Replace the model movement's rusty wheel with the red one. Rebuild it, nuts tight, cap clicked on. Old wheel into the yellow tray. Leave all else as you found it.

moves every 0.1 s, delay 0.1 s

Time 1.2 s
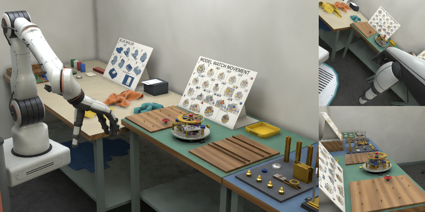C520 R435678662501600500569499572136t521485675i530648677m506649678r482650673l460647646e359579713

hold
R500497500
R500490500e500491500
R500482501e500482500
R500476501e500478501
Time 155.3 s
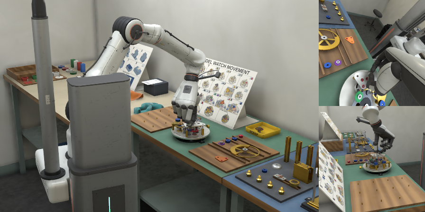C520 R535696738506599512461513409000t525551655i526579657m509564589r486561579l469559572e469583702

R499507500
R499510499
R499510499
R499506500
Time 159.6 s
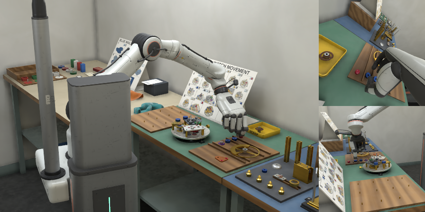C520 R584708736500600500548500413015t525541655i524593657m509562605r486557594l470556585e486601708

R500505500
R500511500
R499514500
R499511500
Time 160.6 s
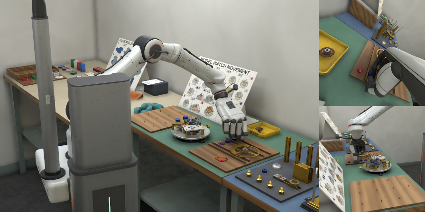C520 R584714736500600500548500413015t525541655i524592657m509562605r486557594l470556585e488604709

Ri501495500
Rt500502500i500495500
Rt500502500i500495500
Rt500502500i500495500
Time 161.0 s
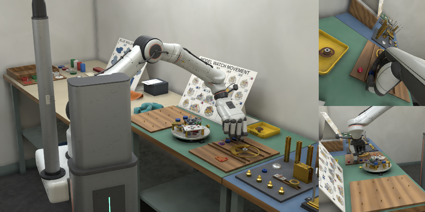C520 R584714736500600500548500413006t525546655i525586657m509562605r486557594l470556585e488604709

Rt500503500i500498500
Rt500500499i500498499
Rt500502498i501496498m500500497r500501497l500500497
Rm500499495r500500496l501500496
Rt500504498i501495498r500500496
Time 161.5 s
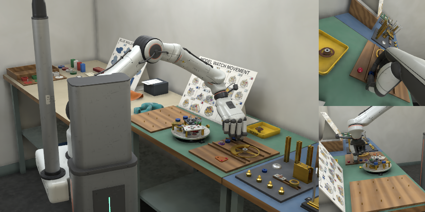C520 R584714736500600500548500413005t525546655i526584657m509562603r486557591l470556582e488604709

R499498500t500505498m500500495r500500496l501501496
R499497500t501506498i501494498m500500495r500500496
R499496500i501494497r500501496l501501497
R499492499t501507498i501493497m500500496r500501496l500501497
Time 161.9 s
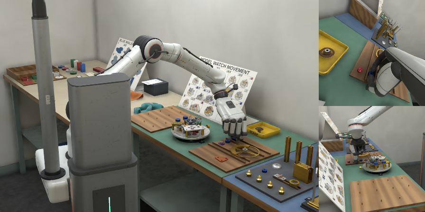C520 R584714736500600500548500413005t525546655i526583657m509561597r486557586l470557578e487603709

R499485499m500500496r500501496l500501497
R496475500500502500500
R491467501500507500500m500501496r499501497l500501497
R481468502500514500500
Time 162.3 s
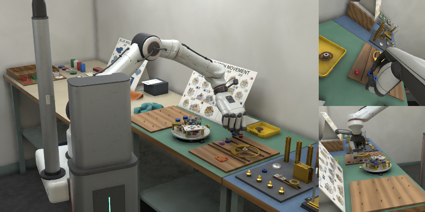C520 R582704736500600500544500410004t525547655i526583657m509562592r486558583l470558575e485599708

R469478504500522500500t500507497r499502497l500501498
R461487505499527500500m500502498
R460490504499529501500
R460490504500529501500r500502499l500500499
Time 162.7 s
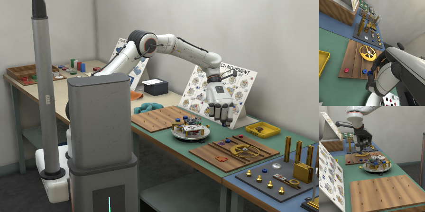C520 R568696738502600500508500400005t524547655i526583657m509564589r485560580l469559573e482598710

R460491504500529502500
R462492504500527502500
R464495504500525502500
R473502502499519502500
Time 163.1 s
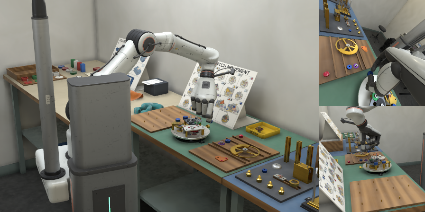C520 R552693740502600500468501405005t524547655i526583657m509564589r486561579l468559572e480597710

R486511501499510502500
R494513500
R497507499500501501500i501494497
Rt501506498i501495498
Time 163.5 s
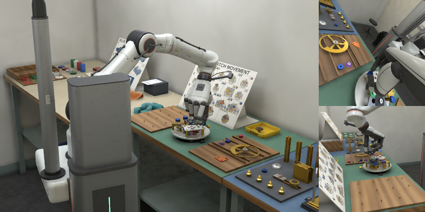C520 R548697740500600499460499409005t524547655i526583657m509564589r486561579l468559572e481598711

Rt501504498i501496498m500499501r500500501l501500501
Rm500499503r500499503l501499503
Rm500499504
Rm500499504r500499503l501499503
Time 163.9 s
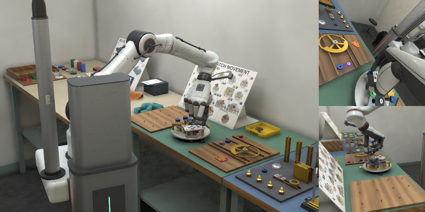C520 R548697740500600499459499409005t525547655i526583657m509563592r486560582l469558574e481598711

R499501500
hold
R499502499
R499502499
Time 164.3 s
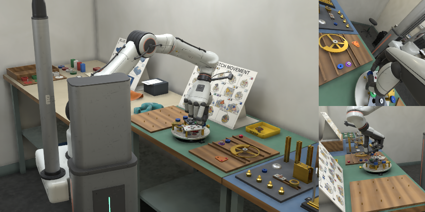C520 R548697740500600499460499409005t525547655i526583657m509562594r486560584l469558576e481599711

R499502499
R498501500
R498501500
hold
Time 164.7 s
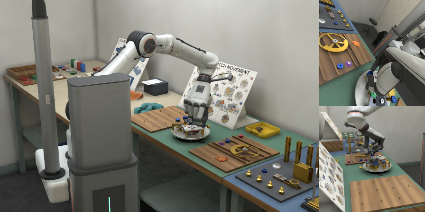C520 R548698740500600499460499409005t525547655i526583657m509562594r486560584l469558576e481599711

hold
hold
R500497499
R500494499
R499493499
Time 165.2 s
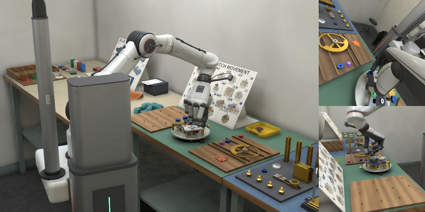C520 R548698740500600499459499409005t525547655i526583657m509562594r486560584l469558576e481599711

R499494500
hold
hold
R499499499
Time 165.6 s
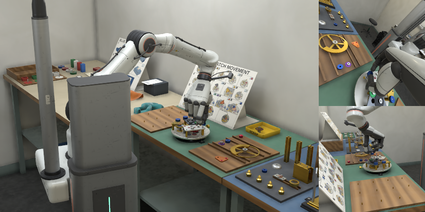C520 R548696740500600499460499409005t525547655i526583657m509562594r486560584l469558576e481598711

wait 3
R499500500
hold
R499500500
R499501499
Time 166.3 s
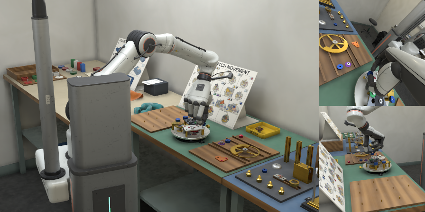C520 R548696740500600499459499409005t525547655i526583657m509562594r486560584l469558576e481598711

hold
R499501499
R499502500
R499502500
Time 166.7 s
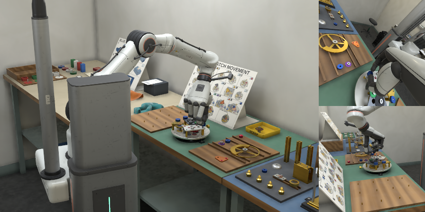C520 R548698740500600499459499409005t525547655i526583657m509562594r486560584l469558576e481599711

R499502500
R499501499501500500500
R499501499
hold
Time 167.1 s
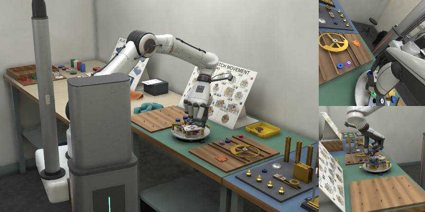C520 R548698740500600500460500409005t525547655i526583657m509562594r486560584l469558576e481599711

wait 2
R499500500
R498500500
hold
R499500499
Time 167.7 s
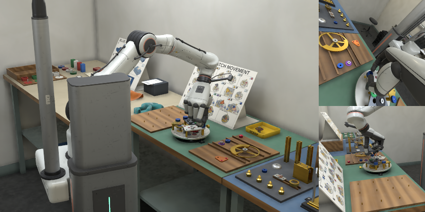C520 R547699741500600500459500409005t525547655i526583657m509562594r486560584l469558576e481599711

hold
hold
Rt501503499i500498499m500500501
Rt500501500i500499500
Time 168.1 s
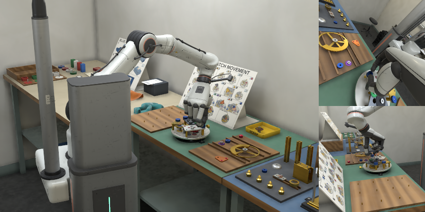C520 R547699740500600500460500409005t525546655i526583657m509562594r486560584l469558576e481599711

Rt500499500i500501500m500500499
Ri500502500m500500499
Rt500498500i500503500
Rt500495500i499507500m500500504r500499503l500499502
Rt500497500m500499507r500500504l501498504
Rm500500508r500501505l501498504
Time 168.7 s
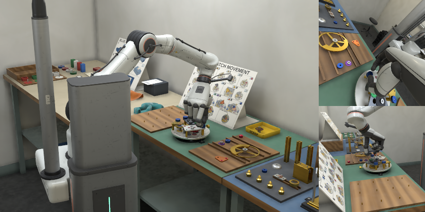C520 R547699740500600500459500409012t525542655i525589657m509562597r486559586l469557578e481599711

Rt500501499m499500507r500500503l501498504
Rr500500503l500500502
Rm500500503l500500503
R501501501m500500502r500499502
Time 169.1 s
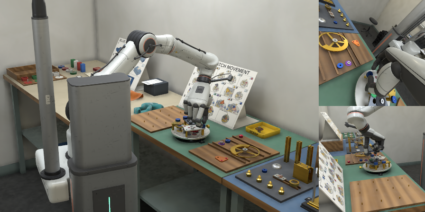C520 R547699740500600500460500409012t525543654i525591657m509562604r486560590l469555582e481599711

R502504501i500499499r500499502l501500503
R501504501
R501503499r500499502
R507500497
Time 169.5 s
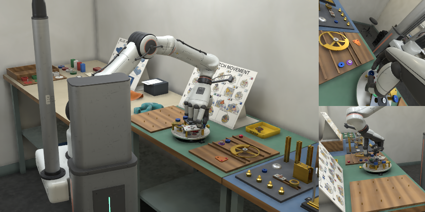C520 R548701741500600500460500409011t525543654i525590656m509561605r486558592l470555585e482600712

R514499495r500499501
R514499502r500499501
R508500510
R495500512
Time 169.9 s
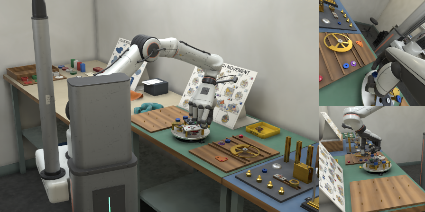C520 R554701742499600500459500409011t525543654i525590656m509561605r486557594l470555585e486605713

R484500509
R477499510
R471499511
R468500500501502501500
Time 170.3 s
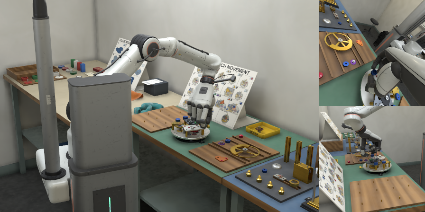C520 R547701744499600500460500408014t525543654i525596658m509562605r486557594l470555585e482601713

R482500481i500493498
R499499476i500498500
R513499484
R520499489
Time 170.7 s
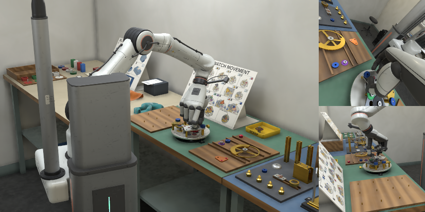C520 R545701739500600501460501409015t518540655i525590657m509562605r486557594l470555585e480596710

R522500490t507504500
R518501504t507508499i500500499
R513501521t505508499i500500499
R499500523t500501500i499500500
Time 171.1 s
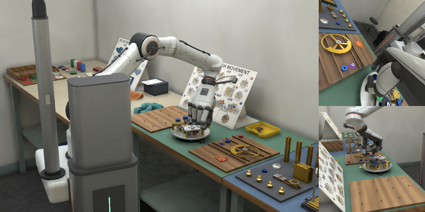C520 R553700741499600500459500409010t526545655i525590656m509562605r486557594l470555585e485604712

R486500514i500500501
R477500511t498498500
R471501512
R471501499i499494499
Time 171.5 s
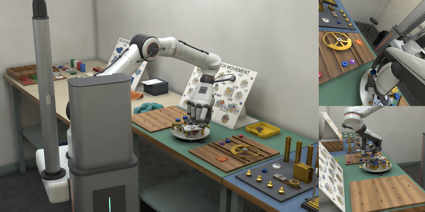C520 R547701745499600501459500409014t525544655i524595658m509562605r486557594l470555585e482601713

R484499479i500493498
R499499475i500498499
R513499485
R520499489
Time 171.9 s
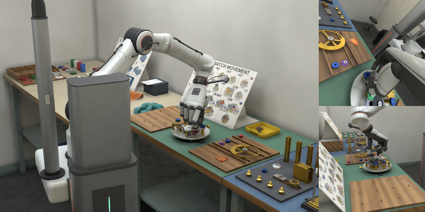C520 R545701739500600501460501409015t519540655i525590657m509562605r486557594l470555585e480596710

R522500490t507504499
R518502504t507508498
R513501521t504507498
R499499523t500501500
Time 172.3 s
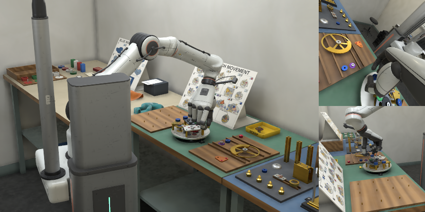C520 R553701741499600500459500409010t526545654i525590657m509562605r486557594l470555585e485604712

R486500514
R477500511t498498501i499499500
R471500511t499499500
R468501499i499496499
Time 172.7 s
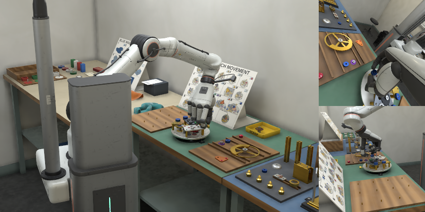C520 R547701744499600501459500409014t525543655i524595658m509562605r486557594l470555585e482601713

R481500481i500493498
R499499477i500498499
R513498485
R520499489
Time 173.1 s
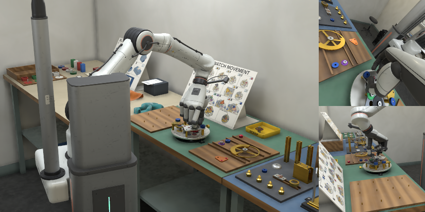C520 R545701739500600501460501409015t518540655i525590656m509562605r486557594l470555585e480596710

R522500490t507504499
R519501504t507507499
R513501521t505508498
R499500523t500502500
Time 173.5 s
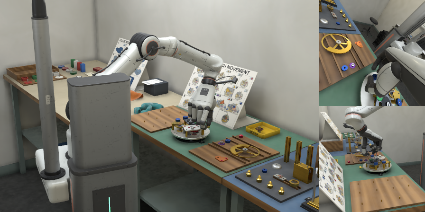C520 R553701741499600500459500409010t526544654i525590656m509562605r486557594l470555585e485604712

R486500514t499499500
R477500511t498498500i500499500
R470500511
R465500499i498500501
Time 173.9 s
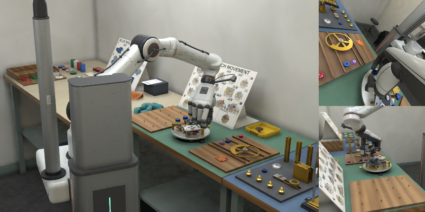C520 R549701743499600501460500409014t525543654i525595658m509562605r486557594l470555585e483601713

R476499484i499494499
R499499478
R514499484i500499500
R520500489
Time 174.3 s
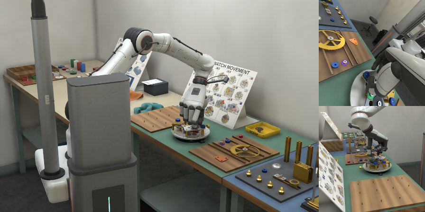C520 R544701739500600501460501409014t518540654i525590657m509562605r486557594l470555585e480596710

R522500490t507503500
R519501505t507507499
R514501520t506508499
R499500523t501502500
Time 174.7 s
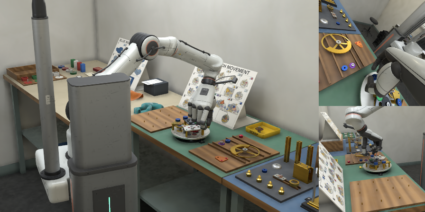C520 R553701741499600500459500409011t526544654i525590657m509562605r486557594l470555585e485604712

R487500513t499499500
R485499507
Ri499499499
Rt499500500
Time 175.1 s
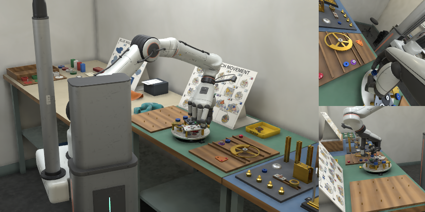C520 R551700743500600500459500409014t525543654i525596658m509562605r486557594l470555585e484603713

Ri499493497
Ri500491497
Ri501489497
R494501506i501488497
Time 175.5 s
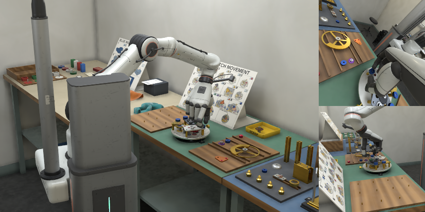C520 R550700744500600500459500409015t524543654i524597658m509562605r486557594l470555585e484603713

R486501510i502486496
R481501501i502486496
R482501483i502486496
R492499475
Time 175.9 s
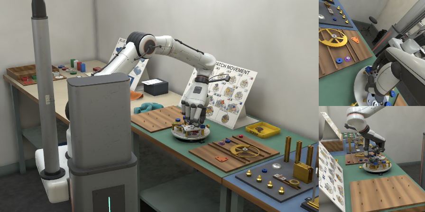C520 R544701742500600500459500409008t524543654i526584654m509561605r486557594l470555585e480598712

R507498482i499503501
R517499488i499507503
R521500488t506504499
R520500498t507508498
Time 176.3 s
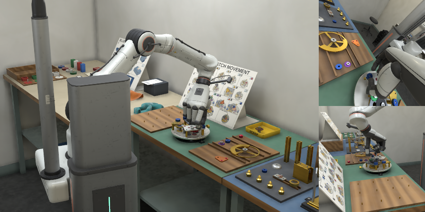C520 R549700737500600501460501409017t521537656i525589656m509562605r486557594l470555585e482598709

R517501516t506509498
R506500525t501503499
R490500518t499499500
R481500510
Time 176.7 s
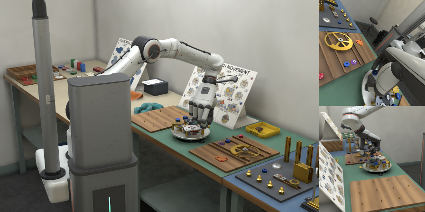C520 R553701743500600500459500409010t526545654i526590657m509562605r486557594l470555585e485604713

R473500512
R469500505
R476500487i499494498
R492500476
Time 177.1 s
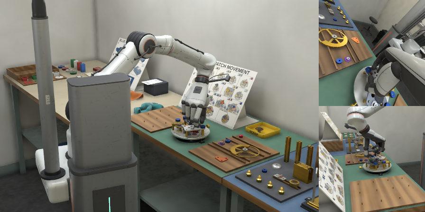C520 R543701742500600500460500409012t525543654i525590657m509562605r486557594l470555585e479597712

R508498481
R518499489
R522500488
R520500498t507507499
